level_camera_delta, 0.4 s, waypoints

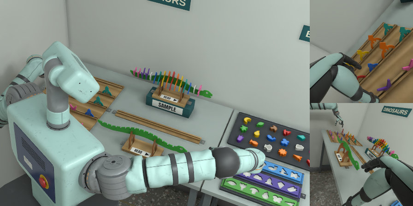R 292 1182 1043, -45 89 2, -29 -17 94, 81, tips 13 -10 103, 18 89 104, 3 90 105. L -383 1229 1530, 0 100 0, -39 0 -92, 47, tips 13 2 105, 13 -80 105, 5 -36 62. Base. Camera 1354, 5 65 76, 100 -7 0

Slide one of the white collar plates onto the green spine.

R500500500t500500500i500500500 L441545524500500500473t500480500i500520500m500500500 B500500500
